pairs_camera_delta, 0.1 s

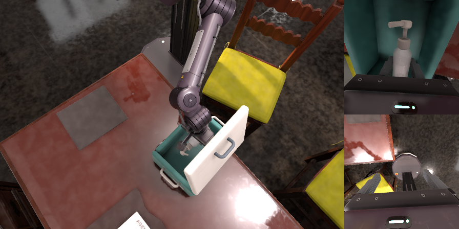R -234 -473 850, -3 36 93, -64 -73 26, 110. L 95 90 882, 9 38 92, -73 -60 32, 41. Camera 997, 3 -36 -93

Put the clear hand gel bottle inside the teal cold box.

R: position x=+0 y=+1 z=+0 | L: position x=+8 y=+22 z=+35 rotation rx=-0.2 ry=-0.1 rz=+0.0 grip=-9
